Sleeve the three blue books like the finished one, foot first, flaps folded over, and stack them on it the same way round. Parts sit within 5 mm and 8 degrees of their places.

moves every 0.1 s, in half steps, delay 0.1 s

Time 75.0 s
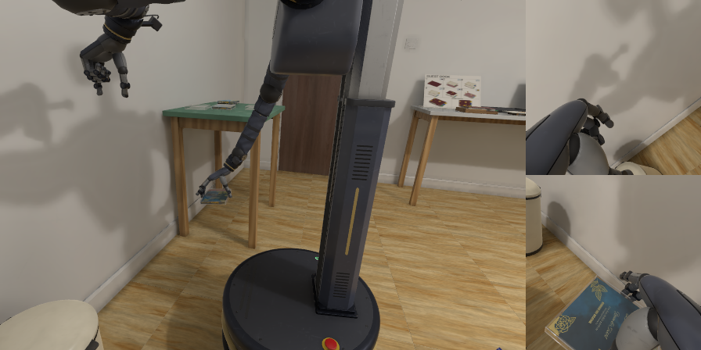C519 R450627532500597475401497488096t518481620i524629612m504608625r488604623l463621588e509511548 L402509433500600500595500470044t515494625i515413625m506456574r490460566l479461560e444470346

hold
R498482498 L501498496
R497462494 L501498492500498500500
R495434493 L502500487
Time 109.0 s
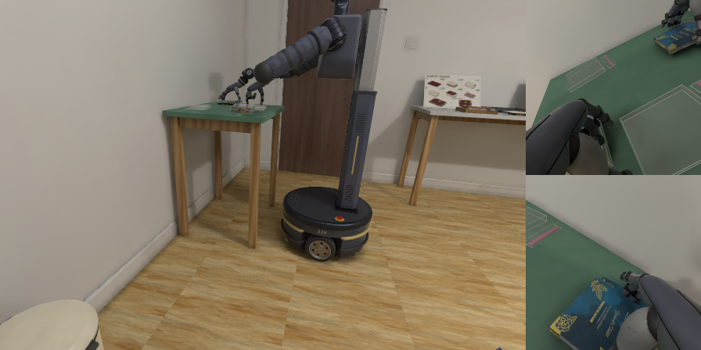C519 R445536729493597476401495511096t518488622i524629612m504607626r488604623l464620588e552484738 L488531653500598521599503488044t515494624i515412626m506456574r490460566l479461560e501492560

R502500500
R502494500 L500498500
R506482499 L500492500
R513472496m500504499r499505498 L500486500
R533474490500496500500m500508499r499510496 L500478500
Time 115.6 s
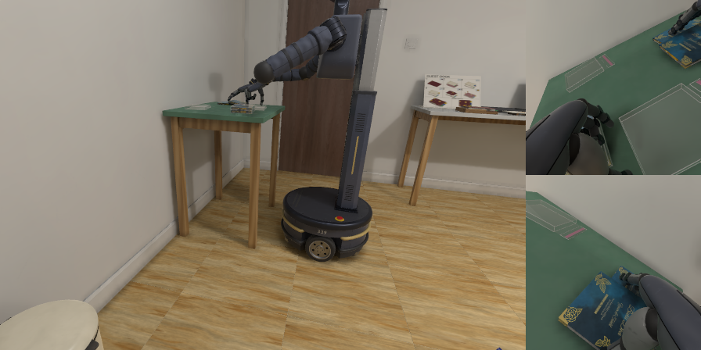C519 R462538724486596477401486500096t516497624i524628612m504626622r486622616l464621589e571487749 L488532653500598521599503488044t515494624i515412626m506456574r490460566l479461560e501492560

Rm500490502r501486505
Rm500491502r502481505
Rm500491501r502481505l499503497
Rm500490501r502481504
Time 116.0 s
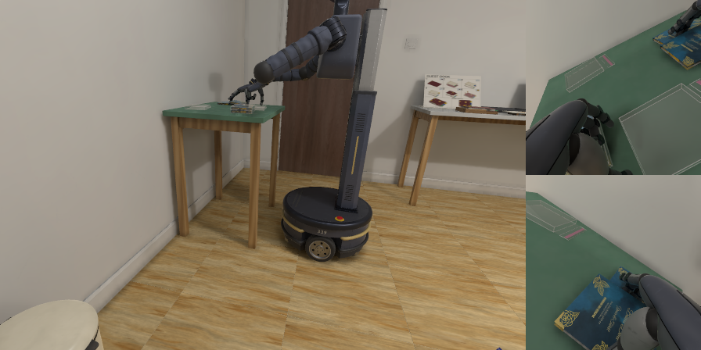C519 R462537724486596477401485500096t516494623i524628612m504615625r487611620l464619591e571487749 L488532653500598521599503488044t515494624i515412626m506456574r490460566l479461560e501492560

Rm499491501r502481504
Rm499491500l500500499
hold
hold
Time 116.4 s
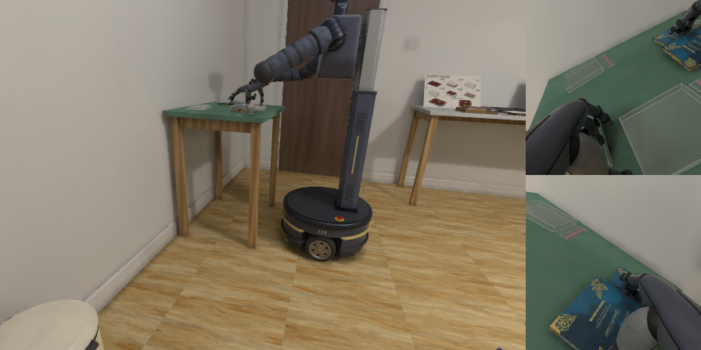C519 R462538724485596477401485500096t518488622i524628612m503608625r488604622l463622588e571487749 L488532653500598521599503488044t515494624i515412626m506456574r490460566l479461560e501492560

R500498500
R500494500
R500484500
R500472500
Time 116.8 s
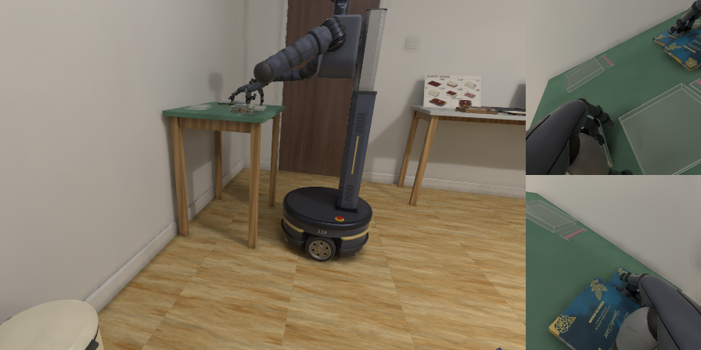C519 R462537724486596477401485500096t518487621i524628612m503606625r488603623l464619590e571487749 L488532653500598521599503488044t515494624i515412626m506456574r490460566l479461560e501492560

R500470500
R502476500
R502486500
R500494500500498500500
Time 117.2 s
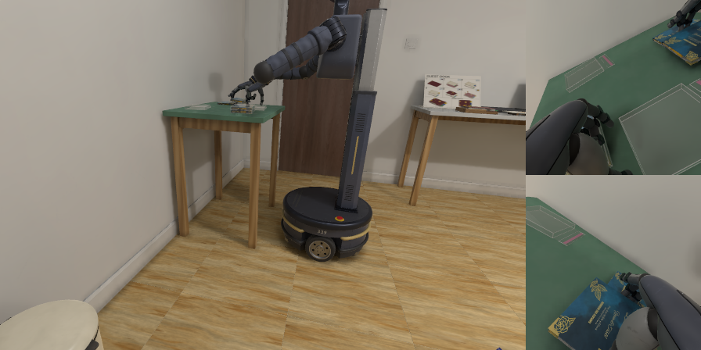C519 R462532724486596477401485500096t518486621i524628612m503606625r488602623l464619590e572485750 L488532653500598521599503488044t515494624i515412626m506456574r490460566l479461560e501492560

hold
hold
R513498496
R529498491500500498500e521490514
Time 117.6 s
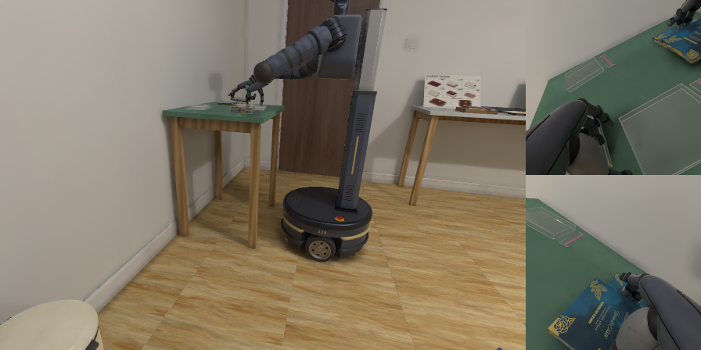C519 R462532724486596477401485499096t518486621i524628612m503606625r488602623l464619590e573485750 L488532653500598521599503488044t515494624i515412626m506456574r490460566l479461560e501492560

R550502487499498496500
R566502482499496494500
R579506477499496492500
R581506477499496492500
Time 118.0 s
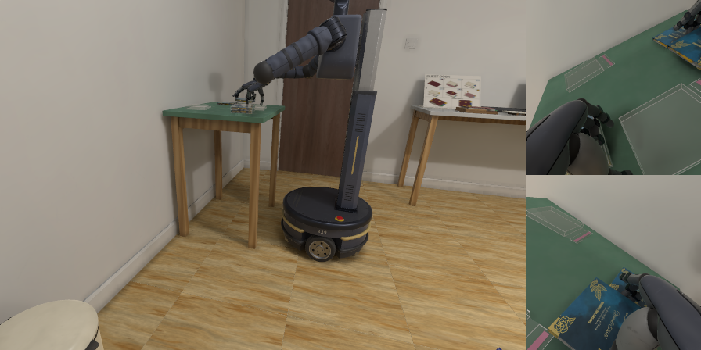C519 R472532721489596476401488498096t518486621i524628612m503606625r488602623l464619590e579483754 L488532653500598521599503488044t515494624i515412626m506456574r490460566l479461560e501492560

R579506477497494492500
R573504479497494492500
R556504484
R537504489499498496500
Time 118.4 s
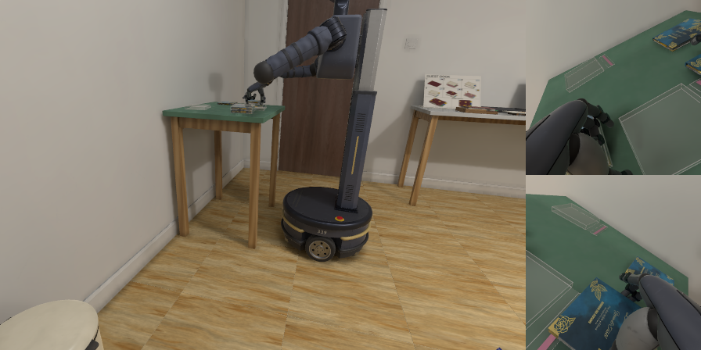C519 R489533716494596474400493495096t518486621i524628612m503606625r488602623l464619590e591480758 L488532653500598521599503488044t515494624i515412626m506456574r490460566l479461560e501492560

R517502495
hold
R500500500500500498500
hold
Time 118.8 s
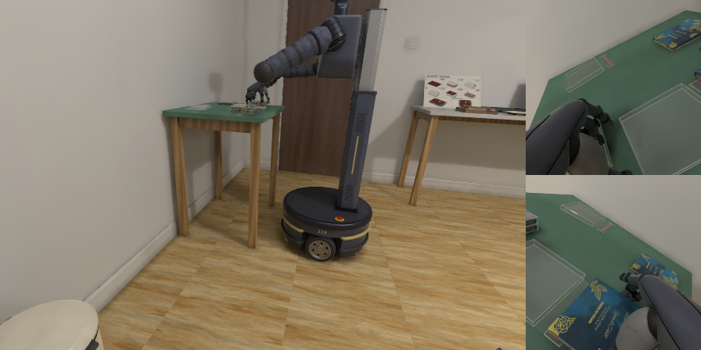C519 R494534715496596474400495494096t518486621i524628612m503606625r488602623l464619590e594478759 L488532653500598521599503488044t515494624i515412626m506456574r490460566l479461560e501492560

hold
R500504498502500500500 L500506502
R499508496 L501514504
R499514492504500501500 L501520506498500500500
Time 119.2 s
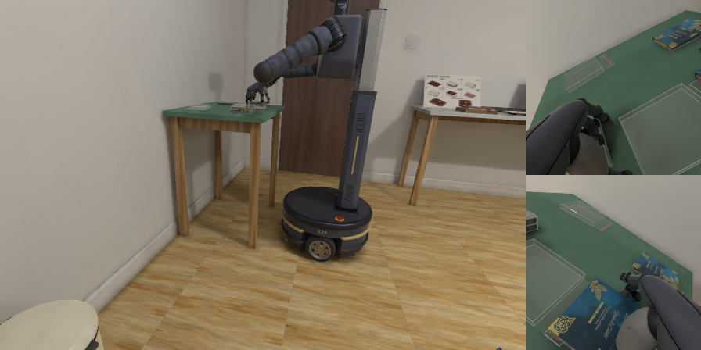C519 R494534715497597474400495494096t518486621i524628612m503606625r488602623l464620590e594479759 L488532654500598521599503488044t515494624i515412626m506456574r490460566l479461560e501492560

R498518488506498501500 L501524506
R499516486 L501522504
R499510486 L500518502
R499504482 L502510500
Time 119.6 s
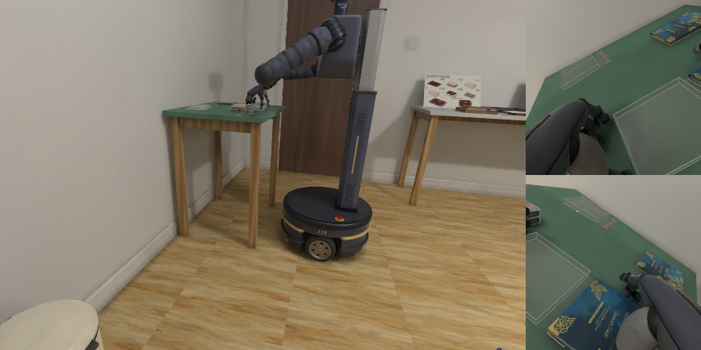C519 R494538713497597477400495493096t518486621i524628612m503606625r488602623l464620590e593481758 L488537655500598520599503488044t515494624i515412626m506456574r490460566l479461560e502494561

R498502480 L502504500
R498500480
R498500478498502500500
R497500474
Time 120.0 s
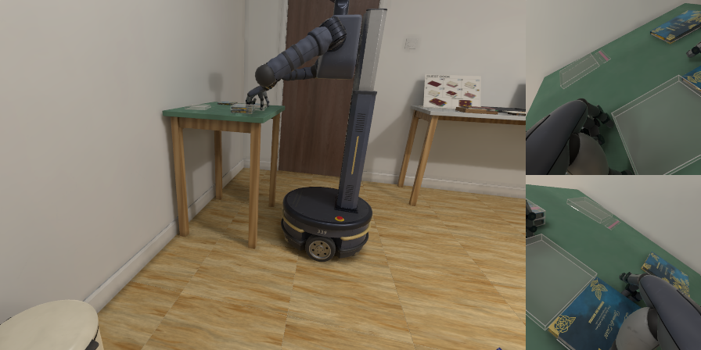C519 R494539708497597477400495493096t518486621i524628612m503606625r488602623l464620590e591483756 L488538655500598520599503488044t515494624i515412626m506456574r490460566l479461560e502495561

R497500470498500500500
R496500468498498500500 Lr499499500
R496500468496500501500e487508494
R497502474
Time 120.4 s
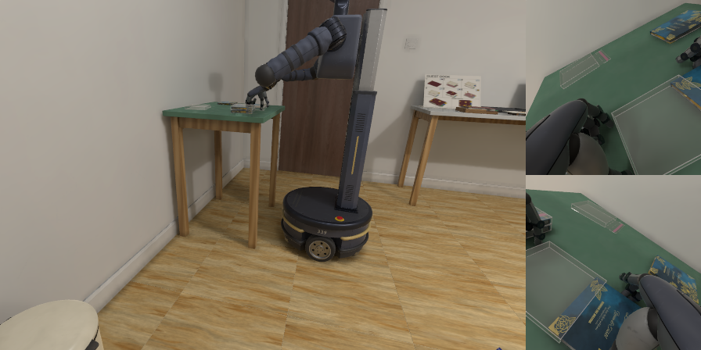C519 R493539703496597475400495493096t518486621i524628612m503606625r488602623l464620589e589486755 L488538655500598520599503487044t515494624i515412626m506456574r490460566l479461560e502495561

R499502482
hold
Lr501500500
hold
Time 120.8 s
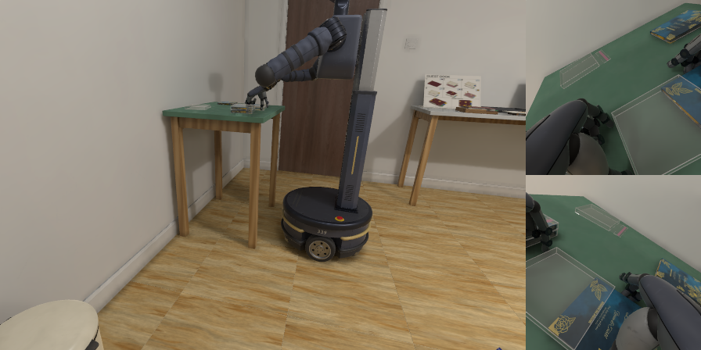C519 R493539699496597474400494494096t518486621i524628612m503606625r488602623l464620589e588487754 L488538655499598520599503488044t515494624i515412626m506456574r489459566l479461560e502495561

hold
L500504500
Rt499500500m500515496r499514496
Rt500499500m500519494r498519493
Rt500499500m500519493r497518492
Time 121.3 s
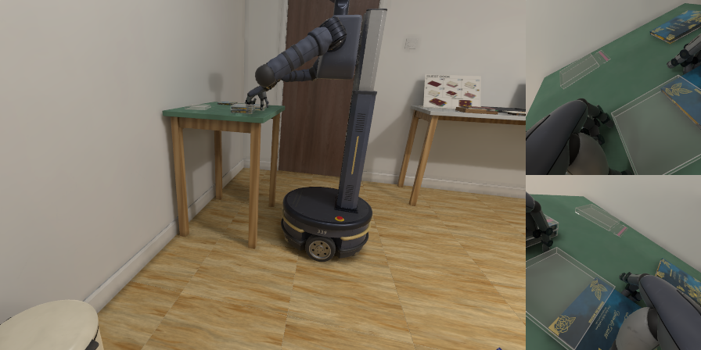C519 R493539699496597474400494494096t518487622i524628612m503609624r488605623l464620589e588487754 L488538655499598520599503487044t515494624i515412626m506456574r490459566l479461560e502495561

Rt501500500m500512495r498517491
Rm500506499r499510495 Lr499501500
Rm501502501r500504498
Rm501502501r500499501
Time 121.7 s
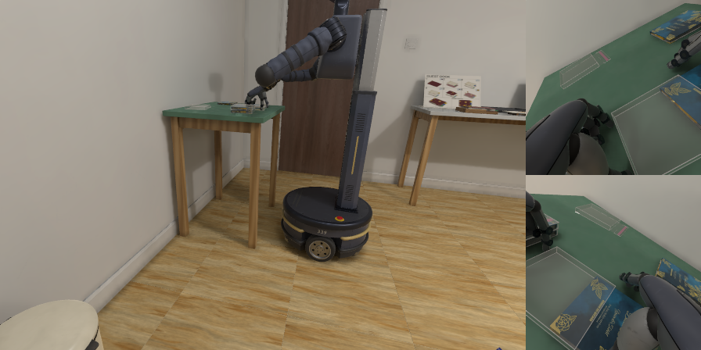C519 R493539699496597474400494494096t518486621i524628612m503630617r485630612l464621589e588487754 L488538655499598520599503488044t515494624i515412626m506456574r490460566l479461560e502495561

Rr500498501
Rm500501500
hold
Lr501500500
Lr501499500
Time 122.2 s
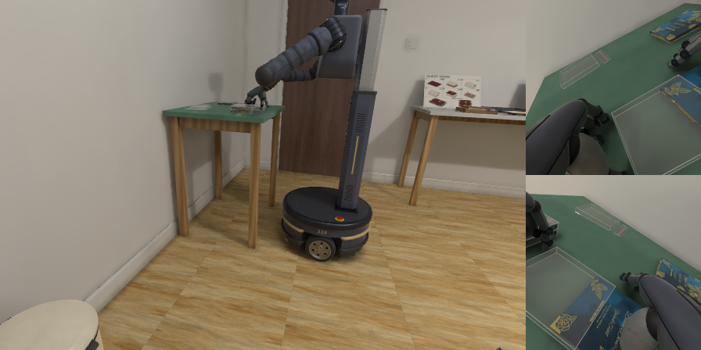C519 R493539699496597474400494494096t518486621i524628612m504632618r485627613l464621589e588487754 L488538655499598520599503488044t515494624i515412626m506456574r490460566l479461560e502495561

hold
R500500498
R500498498t497506503i498478512m500469507r502474509l506488511
R502492500i497466513m500462507r502468509l509475518
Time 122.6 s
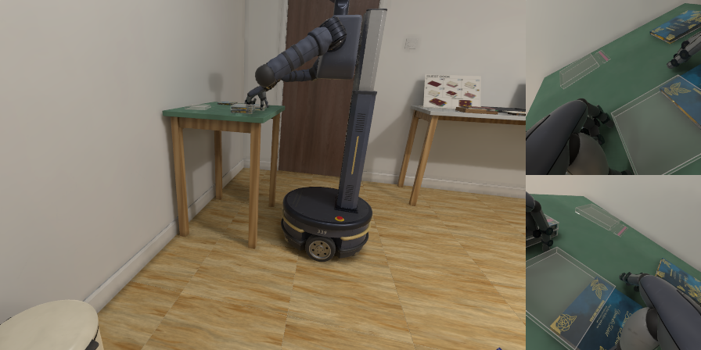C519 R493539699496597474400494494096t518486621i524627613m504630619r485626614l464620589e588487754 L488538655499598520599503487044t515494624i515412626m506456574r490460566l479461560e502495561

R503482508l507478515
R502472520499504504500t499508503i499496502m501497501r501498501l503492505
R499470537496510509500t498530506i500497502m501501501r501502500 Lr499500500
R492478554495518515500t499523503i500495502m500499501r500499500l500501500
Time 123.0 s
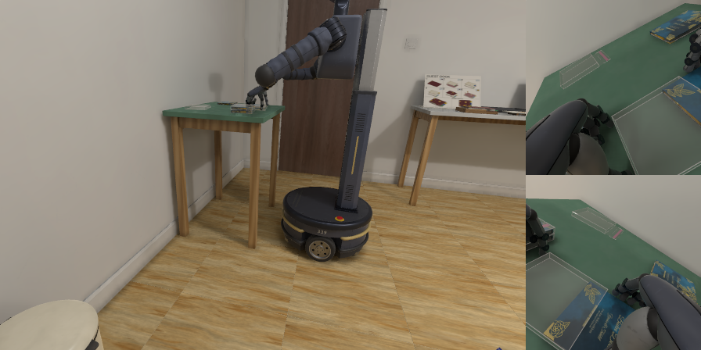C519 R493534701493596474400492496094t516493624i521602625m504601625r487601622l472598606e589485755 L488538655499598520599503487044t515494624i515412626m506456574r490460566l479461560e502495561

R486486566493524519500t500516500m500495500r500499500l500499501
R482492570492526522500t500486497i500509497m500500499l500499500
R482494568492526522500t500488498i500503498m500496500r500496500l500497502
R481500564494524521500i500500498m500495500r500496500l500498501
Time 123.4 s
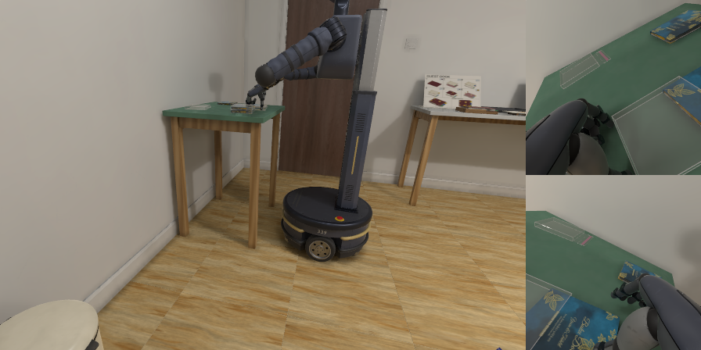C519 R489531717472592471404476517081t515501625i521595627m504599625r487599622l473596607e599482757 L488538655499598520599503488044t515494624i515412626m506456574r490460566l479461560e502495561

R483510554495520517500r500496500
R485522529496512509500t500510501i500503500r500498500
R487526498t500499500i500508499r500500499 Lr501500500
R490518465500502502500t500503500i500499500m500498500r500498500 L500504502
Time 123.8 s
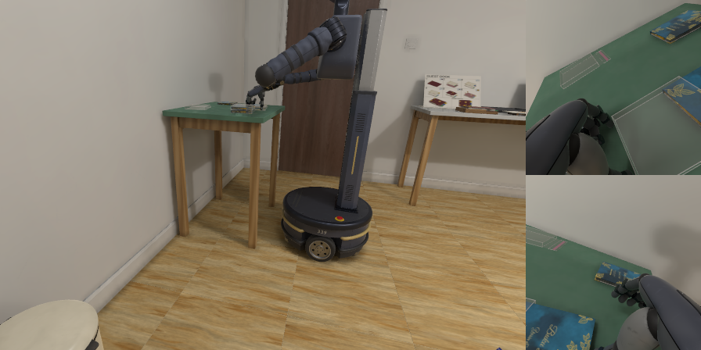C519 R485534724462588471408470526076t515505625i521598626m504594625r488595622l472595607e601487755 L488538655499598520599503488044t515494624i515412626m506456574r490460566l479461560e502495561

R492508445t501518499i500487500m500494499
R494502434t502535496i500479500m500490499 L500504502502500498500
R492500434t500492499i500501499m500502500
R492500432t500476500e477532476
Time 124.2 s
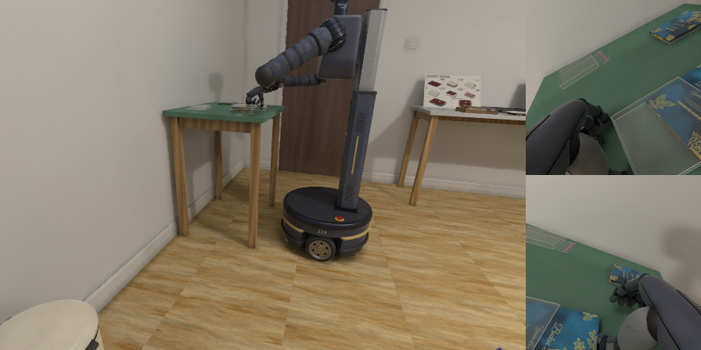C519 R484535713462588472409469527042t516527624i521582626m504586625r488594622l472595607e599494751 L488538655500598520599503488044t515494624i515412626m506456574r491460566l479461560e502495562

R492500436t500469499e477530476 L500504502
R494500444 L501504506r499500500
R496504454t500490498i500501500 L502504510
R497506470t500495499 L503502514i501501500
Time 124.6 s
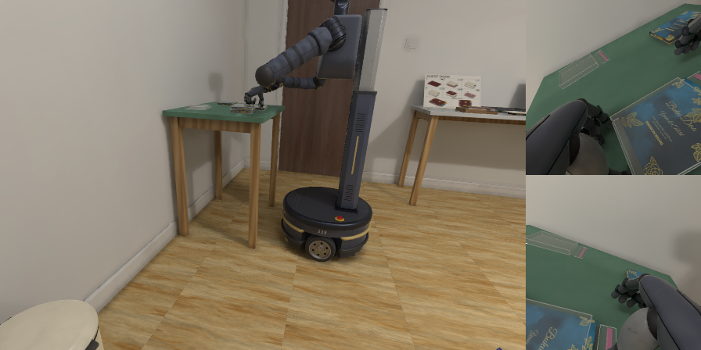C519 R482535700462588472409469527081t515497624i521593625m504593625r488594622l472595607e595501746 L488538656500598520599503488044t515494624i514412625m506456574r490460566l479461560e502495562

R499506482498498500500 L503498514500500500500
R501504492492496503500t503499500 L503488514496502501500
R502500498485494507500t506500501 L503474514490502500500t503500500i503502500
R502498502477494510500t508501501 L503458518484502501500
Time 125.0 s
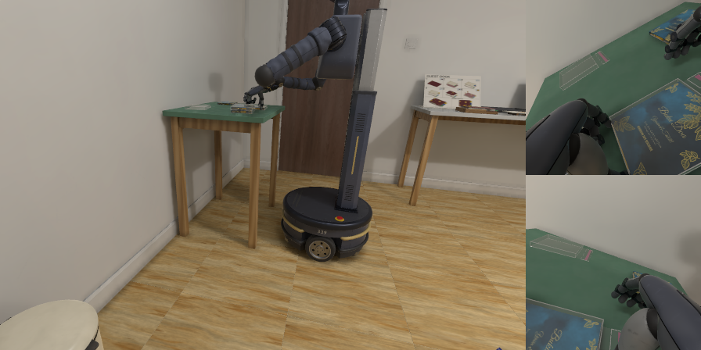C519 R482534697461587469409468526083t509495623i521593626m504593625r488594622l472595607e593502745 L488537657499598517599503488044t512493624i513412625m506456574r490460566l479461560e502495565

R503494504472492513500t510502501 L506448521480502502500t504501500i504502500e477466555
R503492506468488516500t512504501 L505444526478502502500t505501501e477460565
R501492506464488517500t513504501 L505446528476502502500i504503501e482462570
R501494504464488517500t514504501 L508450531474502503500t505501501e485458576
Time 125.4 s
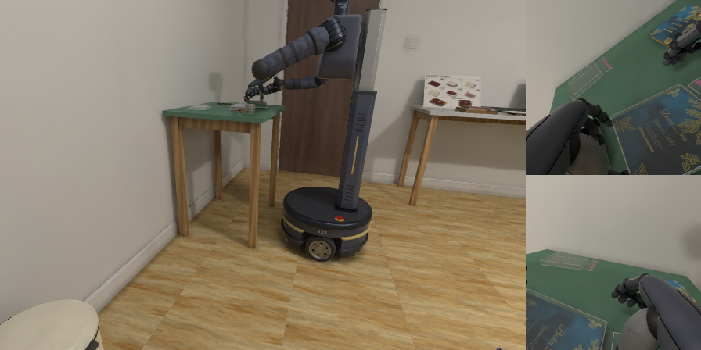C519 R482533698457575450410465525081t508497623i521593626m504593625r488594622l472595607e598498748 L488527660498600502599502488044t513494624i514412625m506456574r490460566l479461560e498489575

R501494504466490514500t515504501 L508456533476502502500t505501500e487450574
R499498504472492513500t517504501 L507468529480502502500t505503500e491454561
R496504501481494509500t518504501 L506486521488504500500t503495500i502509500m500500499r500500499l500500499e493462538
R497506492496502501500t517504501 L503510508502504500500t503486500i502517500m500500497r500500497l501500497e492478503
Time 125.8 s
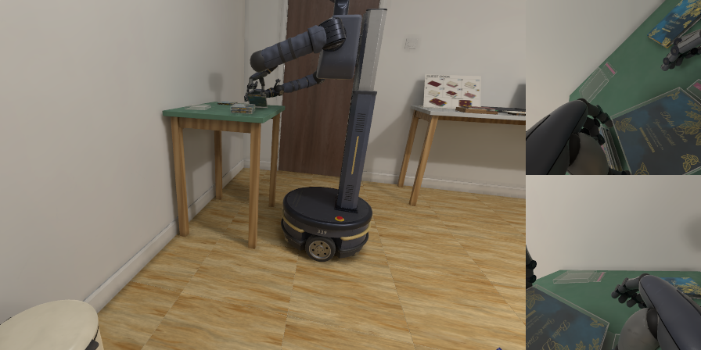C519 R483533700456559433411461524080t511498624i521593626m504593625r488594622l472595607e597492753 L488518664496599485599502488044t513494625i514412625m506456574r490460566l479461560e495479589

R495504485509508494500t516505501 L503530493514502497500t503482499i503520499e493496471
R496502480520512488500 L501542482522502496500t504487499i503513500m500500497r500500497l501499497e497516448
R494500479526514487500t516505501 L503546481528504495500t504498500i503504500m500500497r500500497l501500497
R494500479528516487500t516505501 L503550483528504495500t503505500i502498500m500500497l500500498
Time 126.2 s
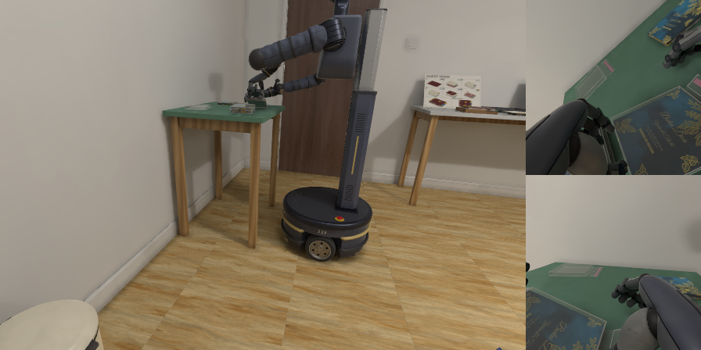C519 R483534699457569442410464524078t513500624i521593626m504593625r488594622l472595607e598494751 L488525661496600494599503488026t512480624i513422625m506456570r490460562l479461556e494478584

R494502479528518487500 L504550487528502497500t503508500i502497500m500500497r500500497l500500498
R494504481528516487500t517505501 L503548491528502497500t503508500i502496500m500500497r500499498e521544439
R495504483524514487500 L503542491526504495500t504510501i502494501m500500499r500498499l500499500
R496504491519512491500 L501532494520504496500m500500502r500499502l500500502
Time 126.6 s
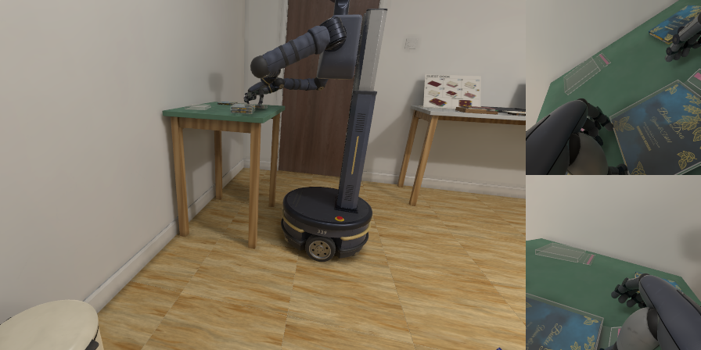C519 R482535698460584464409468524077t515501625i521593626m504593625r488594622l472595607e597502745 L488535658499599513599503488034t511486624i513417625m506456567r490460559l479460554e497486570

R498500500511508494500 L501520496514502499500m500500504r500500504l500500503
R500492512502504500500t513501499 L503510493m500500504
R502484524494502503500t510500499 L503504493
R505474538488498502500t506499499 L501504496t502498500i501504500m500500502r500500501l501500501
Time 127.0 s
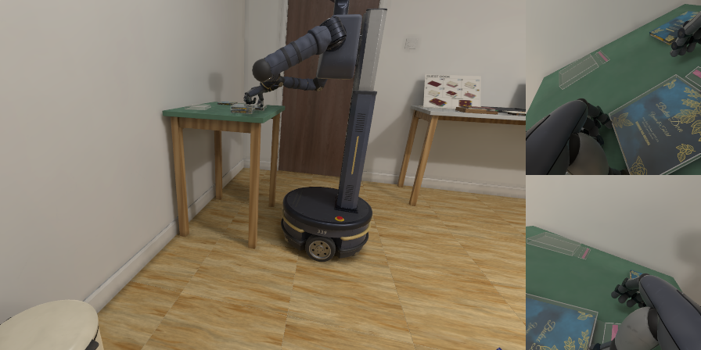C519 R482534700462588471409469526074t525504625i521593626m504593625r488594622l472595607e595503744 L488538656499598521599503488043t514492625i514413626m506456571r490459563l478460557e499490563

R505474548484496503500t503498500 L499504496t501492500i501509500m500501500l501500500
R504492556483496505500t491497500 Lt501486499i501514499m500500497r500499498l500500498
R506512554483496505500t487498500 L500504498t500504500i500495500m500500503r500500502l500500502
R505522538487496504500 Li500490500l500500502
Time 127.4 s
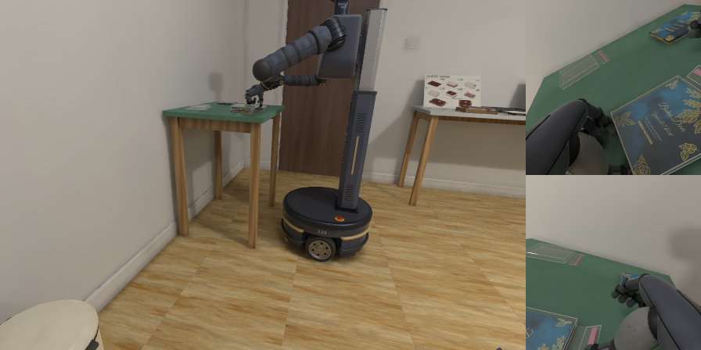C519 R483531710460583460409469526077t524501625i521593626m504593625r488594622l472595607e599495751 L488538655499598521599503487027t515483624i515424626m506457570r490459562l478460556e499490562

R502522520492498503500t494499500 Lr500500503
Lr500500504l500500501
hold
Lr500500503
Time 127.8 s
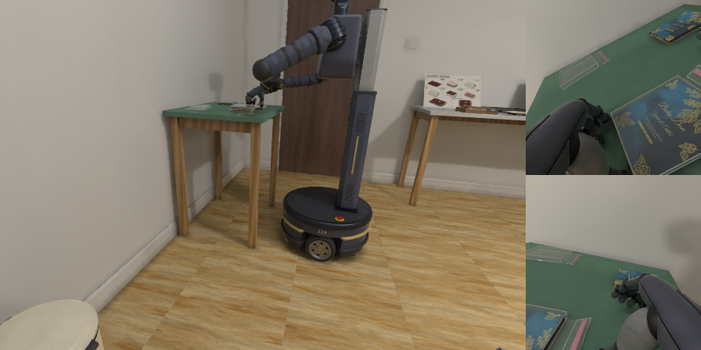C519 R484534714459580455409468527078t515500625i521593626m504593625r488594622l472595607e601492753 L488538655499598521599504488044t515494625i515413626m506456575r490460567l478461559e499490562

hold
R500502498
R499508494 L498504500502502498500
R498512488500502498500 L496504501r499500500
R498506480 Lr500500499
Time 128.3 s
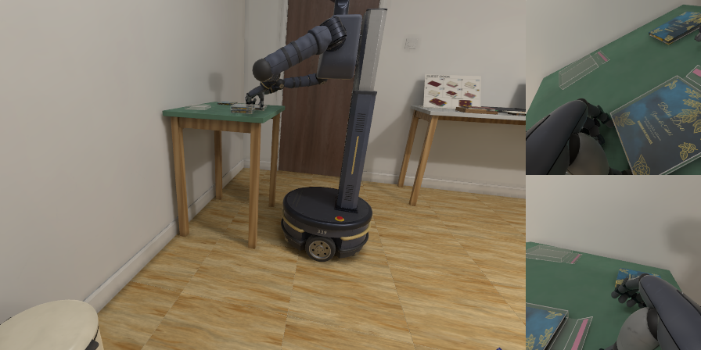C519 R484535712459580455409469527078t515500625i521593626m504593625r488594622l472595607e601493752 L488538655500598521599503487044t515494625i515413626m506456575r490460568l478461559e499490562

R497502472500500500500
R495500470 L498504498r500499499
R495498470
R497492470t500500499e492514491
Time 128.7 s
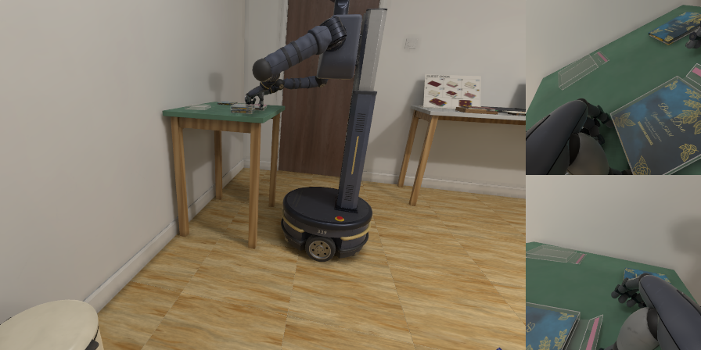C519 R483535707460580455409469527078t515500625i521593626m504593625r488594622l472595607e600497749 L488538656500598521599503487044t515494625i515413626m506456575r490460566l478461559e499490562

R496484468
R496476464
R495478462
R494490465t500500501
